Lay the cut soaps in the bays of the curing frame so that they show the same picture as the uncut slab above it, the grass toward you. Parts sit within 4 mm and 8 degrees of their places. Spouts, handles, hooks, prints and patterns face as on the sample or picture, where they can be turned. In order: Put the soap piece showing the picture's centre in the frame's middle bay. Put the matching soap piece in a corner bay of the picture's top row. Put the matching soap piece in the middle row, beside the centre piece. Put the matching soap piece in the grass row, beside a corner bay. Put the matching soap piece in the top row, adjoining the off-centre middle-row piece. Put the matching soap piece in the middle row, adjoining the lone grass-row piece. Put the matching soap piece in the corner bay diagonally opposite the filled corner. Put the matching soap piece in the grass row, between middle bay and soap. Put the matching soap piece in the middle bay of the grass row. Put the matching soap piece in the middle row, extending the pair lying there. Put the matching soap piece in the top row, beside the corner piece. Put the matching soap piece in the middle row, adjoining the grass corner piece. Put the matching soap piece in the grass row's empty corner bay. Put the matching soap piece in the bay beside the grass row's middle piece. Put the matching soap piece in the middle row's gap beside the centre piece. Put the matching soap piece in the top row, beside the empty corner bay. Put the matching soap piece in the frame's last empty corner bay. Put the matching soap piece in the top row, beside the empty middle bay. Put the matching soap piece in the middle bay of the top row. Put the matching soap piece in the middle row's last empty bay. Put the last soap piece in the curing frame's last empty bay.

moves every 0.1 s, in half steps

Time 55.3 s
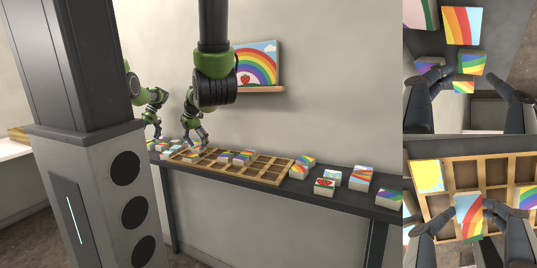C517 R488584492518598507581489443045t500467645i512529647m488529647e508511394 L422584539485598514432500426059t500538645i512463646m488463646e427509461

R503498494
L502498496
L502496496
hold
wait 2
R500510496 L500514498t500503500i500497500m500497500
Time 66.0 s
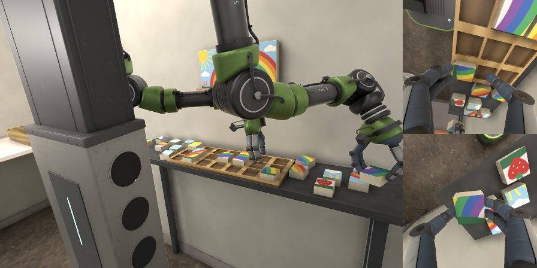C517 R610577392505600502455500589045t500469645i512531646m488531646e521514373 L543578439516598490544502590060t500539645i512462647m488462646e442512431

R384494573517580486500 L405496603501460506500
R373498580523584486500 L400498610501460506500
R367498581531584485500 L398498614502458504500
R367500581537582487500 L398500614502458504500
R367500581543582490500 L398500614502458504500
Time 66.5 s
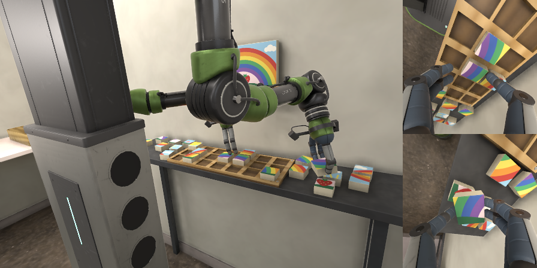C517 R583577410522596514514482597045t500469645i512531646m488531646e508514366 L522578463516599495514503599060t500539645i512462647m488462646e427514433

R367500581546580498500 L398500614502458504500
R367500581545580508500 L400498614502458504500
R369500582540578520500 L400498614502458504500
R369500584531578529500 L400500614502458504500
R371500586521578536500 L400500614502458504500
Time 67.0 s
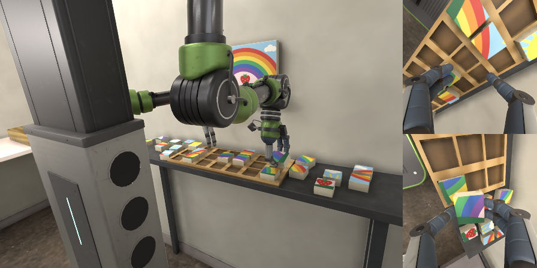C517 R555577428527593525567463564045t500469645i512531646m488531646e502512355 L500578488514599500483502598060t500539645i512462647m488462646e419514431

R369500586512580539500 L398500614502458502500
R372498588505582538500 L398500614502456502500
R370498588499584534500 L400500614504456502500
R368498589497584528500 L400498616504458502500
R367498587496584522500 L400498616504458502500
